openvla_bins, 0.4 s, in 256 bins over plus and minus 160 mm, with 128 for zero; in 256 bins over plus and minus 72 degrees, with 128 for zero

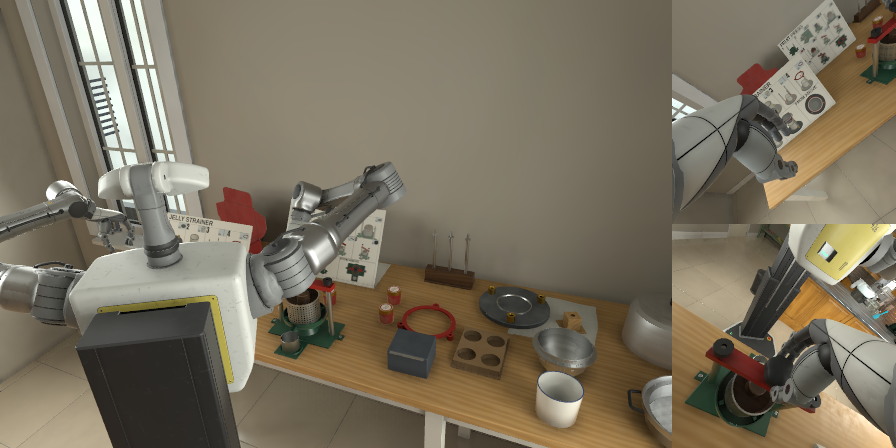R -116 138 1490, 7 90 42, -46 41 -79, 45, tips 14 20 134, 26 82 135, 7 81 135, -11 47 60. L -688 67 1493, 7 90 43, -55 39 -74, 42, tips 14 -22 134, 25 -80 135, 7 -80 135, -11 -43 71. Base. Camera 995, -6 -90 -43

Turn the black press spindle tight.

128 128 128 133 205 163 75 128 127 129 128 128 128 128 128 129 128 128 128 128 128 128 128 128 128 103 128 128 128 128 128 128 128 128 128 128 128 128 128 128 128
